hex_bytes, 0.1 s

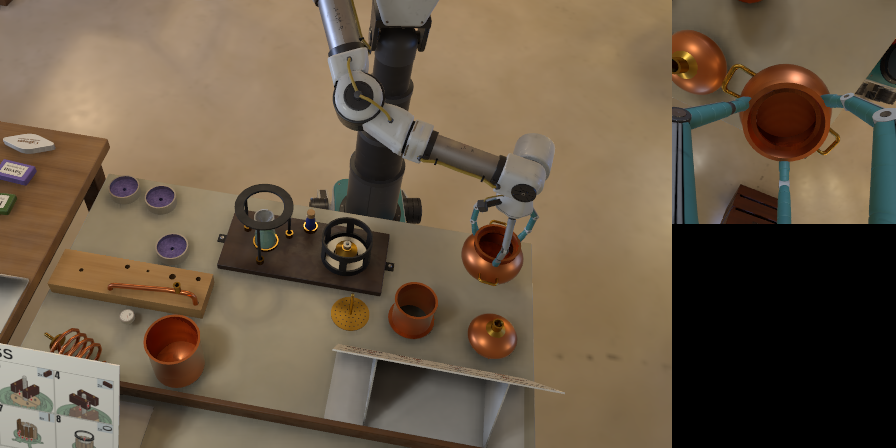R 442 1232 914, 0 100 -1, 19 1 98, 94, tips 0 -50 199, 48 28 199, -47 28 199. Base. Camera 1365, 4 79 61, 100 -6 0

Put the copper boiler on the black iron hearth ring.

9147D177B8067FD8B68BC800800800800800800800800800800800800
